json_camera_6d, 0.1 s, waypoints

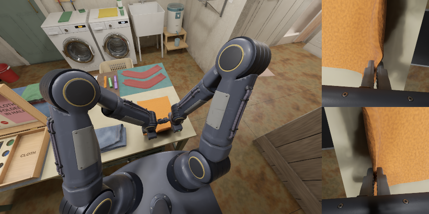R 77 129 740, -3 46 89, -28 -85 44, 5. L -61 162 718, -4 46 89, 28 86 -43, 4. Base. Head -16 56. Camera 1556, 0 -56 -83
{"right": {"position": [0.077, 0.129, 0.740], "rotation": [-0.959, 0.235, -0.157, -0.281, -0.854, 0.438], "gripper": 0.005}, "left": {"position": [-0.061, 0.162, 0.718], "rotation": [0.960, -0.230, 0.159, 0.277, 0.857, -0.434], "gripper": 0.004}, "base": [0.000, 0.000, 0.000], "head": [-0.282, 0.971]}

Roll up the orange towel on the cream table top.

{"right": {"position": [0.084, 0.164, 0.748], "rotation": [-0.960, 0.231, -0.156, -0.278, -0.796, 0.537], "gripper": 0.004}, "left": {"position": [-0.054, 0.198, 0.726], "rotation": [0.960, -0.233, 0.158, 0.281, 0.796, -0.536], "gripper": 0.000}, "base": [0.000, 0.000, 0.000], "head": [-0.282, 0.971]}
